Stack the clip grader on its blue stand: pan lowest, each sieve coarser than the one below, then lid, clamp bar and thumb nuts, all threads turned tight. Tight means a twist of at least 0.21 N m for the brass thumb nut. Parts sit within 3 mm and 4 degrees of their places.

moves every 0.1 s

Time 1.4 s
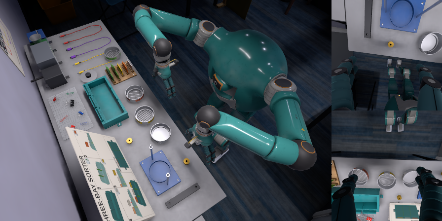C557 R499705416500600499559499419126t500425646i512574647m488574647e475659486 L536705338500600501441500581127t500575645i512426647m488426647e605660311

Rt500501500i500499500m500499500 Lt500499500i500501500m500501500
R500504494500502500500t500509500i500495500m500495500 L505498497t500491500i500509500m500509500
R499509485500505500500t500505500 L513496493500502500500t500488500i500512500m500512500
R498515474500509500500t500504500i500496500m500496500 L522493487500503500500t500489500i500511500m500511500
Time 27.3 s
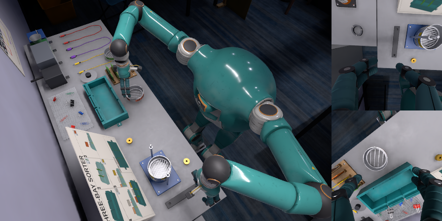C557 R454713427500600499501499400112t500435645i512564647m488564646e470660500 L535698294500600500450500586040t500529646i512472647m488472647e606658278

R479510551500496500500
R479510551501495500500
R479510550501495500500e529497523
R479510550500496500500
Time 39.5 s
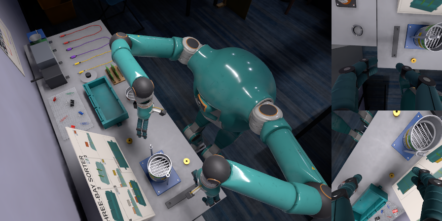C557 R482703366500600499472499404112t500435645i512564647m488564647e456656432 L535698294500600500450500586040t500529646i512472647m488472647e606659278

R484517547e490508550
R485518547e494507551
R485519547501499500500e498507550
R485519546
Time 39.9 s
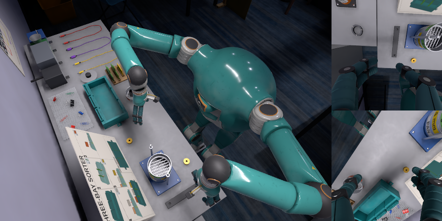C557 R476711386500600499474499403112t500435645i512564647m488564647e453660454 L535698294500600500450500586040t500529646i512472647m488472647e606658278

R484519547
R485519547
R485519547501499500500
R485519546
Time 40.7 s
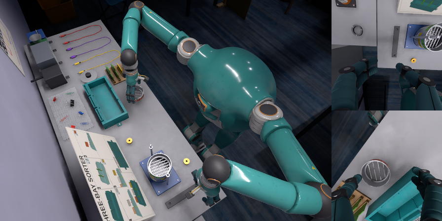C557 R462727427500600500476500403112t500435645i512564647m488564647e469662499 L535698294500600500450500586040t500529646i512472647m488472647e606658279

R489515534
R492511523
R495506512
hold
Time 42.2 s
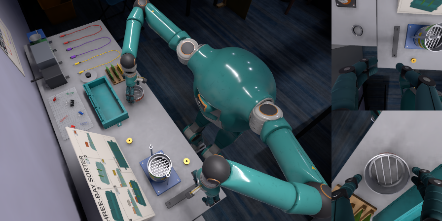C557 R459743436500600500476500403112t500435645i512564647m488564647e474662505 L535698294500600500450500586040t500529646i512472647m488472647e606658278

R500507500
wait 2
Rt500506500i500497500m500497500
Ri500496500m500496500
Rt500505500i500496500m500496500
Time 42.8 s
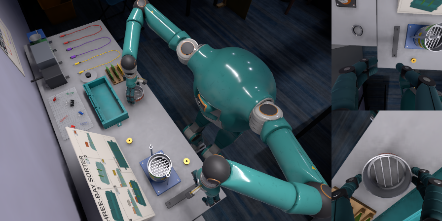C557 R459745436500600500476500403104t500440645i512561647m488561647e474662505 L535698294500600500450500586040t500529646i512472647m488472647e606658279

Ri500496500m500496500
Ri500496500m500496500
Rt500502500i500496500m500496500
Rt500503500i500496500m500496500
Rt500501500i500495500m500495500
Rt500499500i500499500m500499500
Rt500505501i500497500m500497500
Rt500512502i500493501m500493501
Rt500516501i500490501m500490501
R500498500t500514501
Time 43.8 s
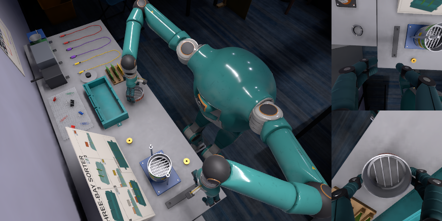C557 R459745436500600500476500403095t500443646i512555647m488555647e474662505 L535698294500600500450500586040t500529646i512472647m488472647e606658278

R500489499t500515500i500488500m500488500
R500478500
R500475500
R500478500
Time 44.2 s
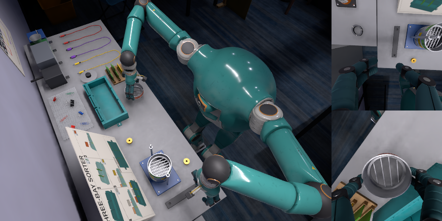C557 R459737436500600500476500403094t500443646i512554647m488555646e476660506 L535698294500600500450500586040t500529646i512472647m488472647e606658278

R500487500
hold
hold
hold
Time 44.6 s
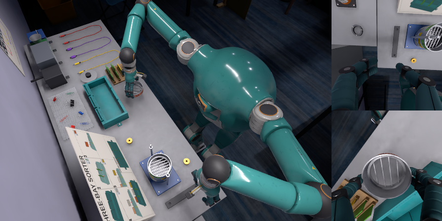C557 R459734436500600500476500403094t500443646i512554646m488555646e477660507 L535698294500600500450500586040t500529646i512472647m488472647e606658278

R501487497
R502475491
R507472477
R512475463
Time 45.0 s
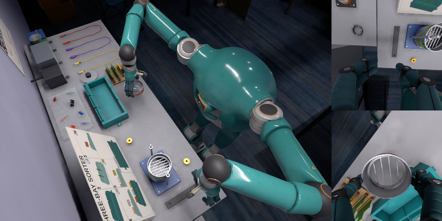C557 R461725429500600500476500403094t500443645i512554646m488554646e474660504 L535698294500600500450500586040t500529646i512472647m488472647e606658278

R514478455e467504461
R515481452500501500500e467502454
R516481452
R516482453500501500500
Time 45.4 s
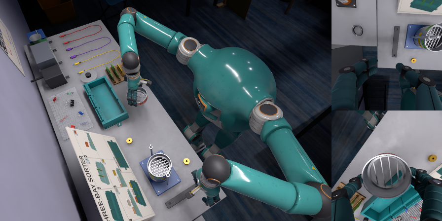C557 R468716409500600500475500403094t500443645i512554646m488555646e460662485 L535698294500600500449500586040t500529646i512472647m488472647e606658279

R516482453
R516482452
R516482452500501500500e490492445
R516481453
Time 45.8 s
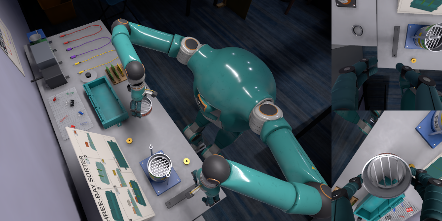C557 R475709388500600501474501404094t500443645i512554646m488555646e453661461 L535698294500600500450500586040t500529646i512472647m488472647e606658278

R516481453
R515482453
R515482452499501500500
R516482452
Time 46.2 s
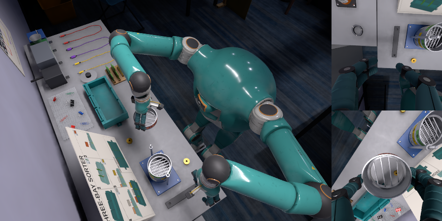C557 R482701367501600500473501404094t500443645i512554646m488555646e454657438 L535698294500600500450500586040t500529646i512472647m488472647e606658278

R517484452e515489452
R516487452499501501500e519488453
R516490451e522491453
R517492450e525495453
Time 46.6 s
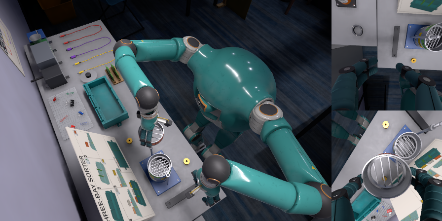C557 R489695346500600500472500404094t500443645i512554646m488555646e462653417 L535698294500600500450500586040t500529646i512472647m488472647e606658279

R517495450500501500500e529497453
R516499451e531499456
R513511460
R509524471
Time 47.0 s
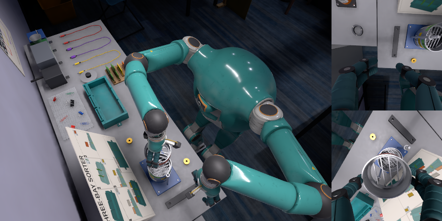C557 R496698328500600501471501404094t500443645i512554646m488555646e475653399 L535698294500600500449500586040t500529646i512472647m488472647e606658278

R504536485
R501540495
R500537500
R500529501
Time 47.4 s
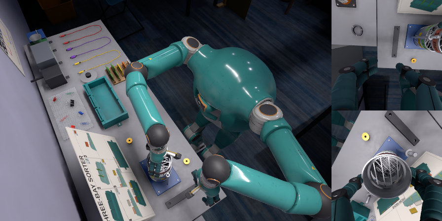C557 R496714325500600501471501404094t500443645i512554646m488555646e474662395 L535698294500600500450500586040t500529646i512472647m488472647e606658278

R500519501499500500500e496507501
R500512500e498503501
R500509500e498504501
R500509500e499503500
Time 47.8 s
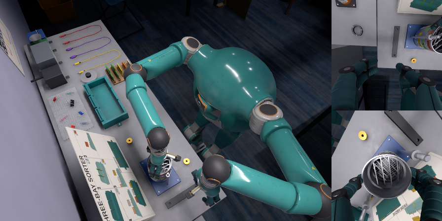C557 R496719325500600500471500404094t500443645i512554646m488555646e473664396 L535698294500600500450500586040t500529646i512472647m488472647e606658278

R500506500e499502501
R500503500
hold
hold
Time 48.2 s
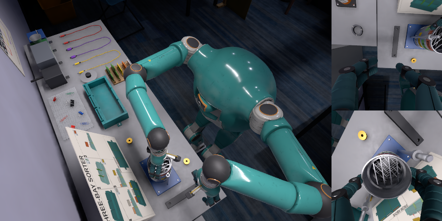C557 R496720325500600500471500404095t500443645i512554646m488555646e473665396 L535698294500600500450500586040t500529646i512472647m488472647e606658279

Rt500511501i500492501m500491501
R500502500t500504500i500497500m500497500
Rt500499500i500501500m500501500
Rt500498500i500502500m500502500
Rt500497500i500503500m500503500
Rt500496500i500504500m500504500
Rt500496500i500506500m500506500
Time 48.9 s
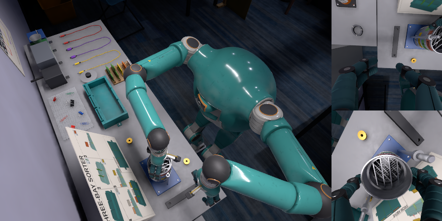C557 R496720325500600500471500404103t500438645i512558646m488559646e473665396 L535698294500600500450500586040t500529646i512472647m488472647e606658279

R500497500m500504500
R500485500t500499500
R499471500
R499458502
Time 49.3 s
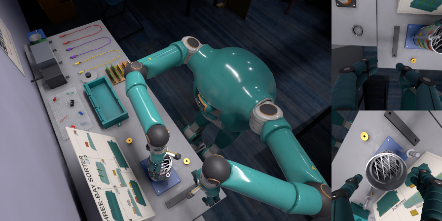C557 R496712325500600500471500404108t500436645i512562646m488562646e473662396 L535698294500600500450500586040t500529646i512472647m488472647e606658279

R496453506
R485468519
R474489534t500506500i500495500m500495500e476493533
R467503543t500514500i500487500m500487500e469500543
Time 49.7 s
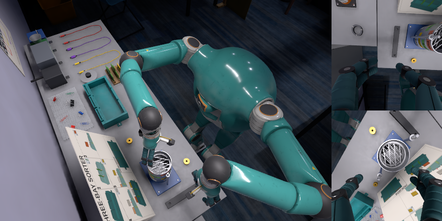C557 R488701335500600499471499404102t500440645i512559646m488559646e469656404 L535698294500600500450500586040t500529646i512472647m488472647e606658278

R467508545i500487500m500487500e471503545
R468509544501499500500i500487500m500487500
R468511544t500504500i500487500m500487500
R467509544t500504500i500487500m500487500
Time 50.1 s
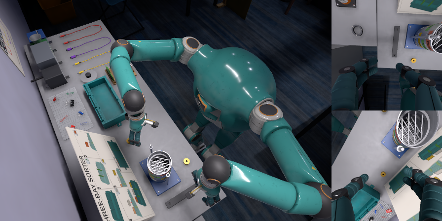C557 R474705355500600500472500404075t500451645i512542646m488542646e458658424 L535698294500600500450500586040t500529646i512472647m488472647e606658278

R467510544500499499500t500506500i500488500m500488500
R467510544t500508500i500489500m500489500
R467510544t500509500i500495500m500495500e493505546
R467510543501500500500t500512500i500495500m500496500e497502546
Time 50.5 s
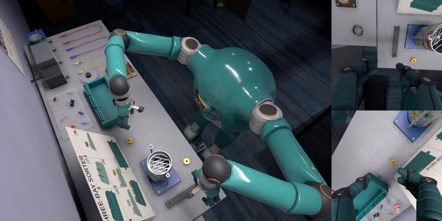C557 R460709374500600499472499404054t500460645i512532646m488531646e452662445 L535698294500600500450500586040t500529646i512472647m488472647e606659278

R468510543t500512500
R467510544t500502500i500496500m500496500
R467510544500499500500t500502500i500499500m500499500
R467510544t500503500i500498500m500498500
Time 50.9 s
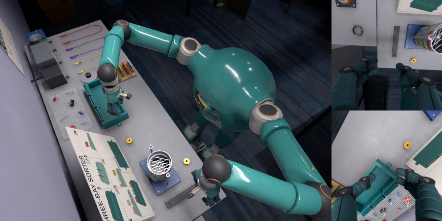C557 R446714393500600499473499404045t500467645i512528646m488529646e453664464 L535698294500600500450500586040t500529646i512472647m488472647e606659278

R467509544t500509499i500495499m500495499
R467509544t500501500i500499500m500499500e510500533
R467510543501499500500t500499500i500502500m500502500e511500531
R467510543t500498501e511500527
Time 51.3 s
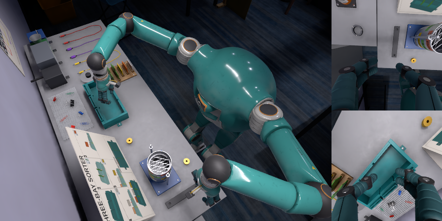C557 R431718411500600500474500403040t500470645i512527646m488528646e457665480 L535698294500600500450500586040t500529646i512472647m488472647e606658279

R467511544e511500524
R467510544
R467510543
R467510544500499500500
